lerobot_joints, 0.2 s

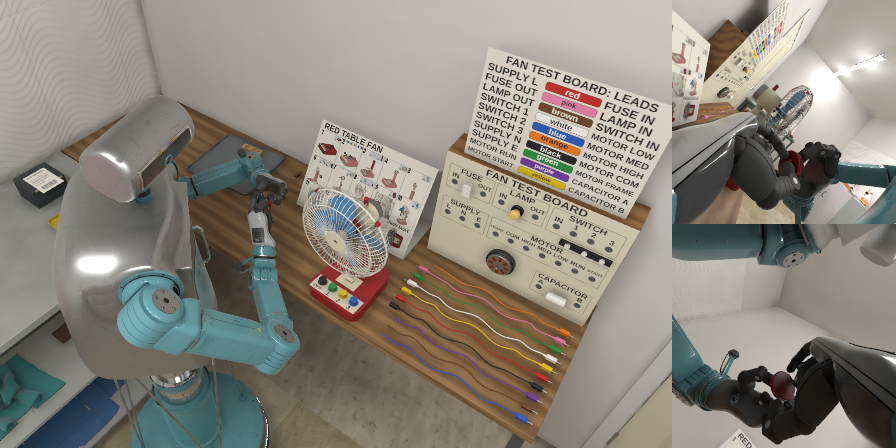R joints 53 2 -102 85 -115 -50 141, 323 240 226, 41 91 -3, -22 13 97, 30, tips 16 16 107, 16 78 108, 6 44 74. L joints -5 29 18 103 126 -85 5, 322 233 224, -41 -91 3, -91 40 -12, 2, tips 18 -33 107, 20 -55 109, 7 -45 63. Torso joints 348. Base. Camera 236 -894 1281, 18 68 -71, 97 -23 2
{"right_j1.pos": 53.0, "right_j2.pos": 2.1, "right_j3.pos": -102.1, "right_j4.pos": 85.1, "right_j5.pos": -114.8, "right_j6.pos": -50.3, "right_j7.pos": 141.1, "right_grip.pos": 31, "right_thumb_x.pos": 15.6, "right_thumb_y.pos": 15.9, "right_thumb_z.pos": 106.9, "right_index_x.pos": 16.0, "right_index_y.pos": 77.7, "right_index_z.pos": 107.6, "right_middle_x.pos": 6.4, "right_middle_y.pos": 43.7, "right_middle_z.pos": 74.1, "left_j1.pos": -4.9, "left_j2.pos": 29.4, "left_j3.pos": 17.6, "left_j4.pos": 103.2, "left_j5.pos": 126.0, "left_j6.pos": -84.6, "left_j7.pos": 4.9, "left_grip.pos": 2, "left_thumb_x.pos": 18.4, "left_thumb_y.pos": -33.3, "left_thumb_z.pos": 106.8, "left_index_x.pos": 19.8, "left_index_y.pos": -55.1, "left_index_z.pos": 108.5, "left_middle_x.pos": 6.6, "left_middle_y.pos": -44.7, "left_middle_z.pos": 63.3, "t1.pos": 348.1, "forward.pos": 0.0, "left.pos": 0.0, "turn_left.pos": 0.0}

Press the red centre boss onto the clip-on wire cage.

{"right_j1.pos": 53.0, "right_j2.pos": 2.2, "right_j3.pos": -102.1, "right_j4.pos": 85.2, "right_j5.pos": -114.8, "right_j6.pos": -50.3, "right_j7.pos": 141.1, "right_grip.pos": 26, "right_thumb_x.pos": 16.6, "right_thumb_y.pos": 20.9, "right_thumb_z.pos": 105.9, "right_index_x.pos": 17.0, "right_index_y.pos": 72.7, "right_index_z.pos": 107.6, "right_middle_x.pos": 6.4, "right_middle_y.pos": 43.7, "right_middle_z.pos": 74.2, "left_j1.pos": -4.9, "left_j2.pos": 29.4, "left_j3.pos": 17.6, "left_j4.pos": 103.2, "left_j5.pos": 126.0, "left_j6.pos": -84.6, "left_j7.pos": 4.9, "left_grip.pos": 0, "left_thumb_x.pos": 18.0, "left_thumb_y.pos": -37.1, "left_thumb_z.pos": 104.1, "left_index_x.pos": 20.6, "left_index_y.pos": -47.1, "left_index_z.pos": 103.3, "left_middle_x.pos": 6.6, "left_middle_y.pos": -44.7, "left_middle_z.pos": 63.2, "t1.pos": 348.1, "forward.pos": 0.0, "left.pos": -0.1, "turn_left.pos": 0.0}
